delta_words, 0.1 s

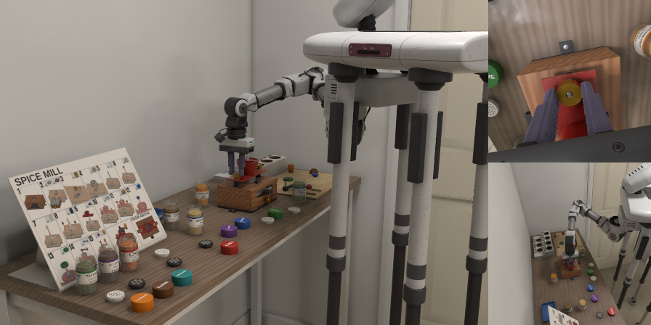R -27 485 1907, 0 100 0, -88 0 47, 26. Base. Camera 620, 0 23 97, 100 0 0

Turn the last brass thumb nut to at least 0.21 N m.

R left 1 away 1 ccw 9 open 15
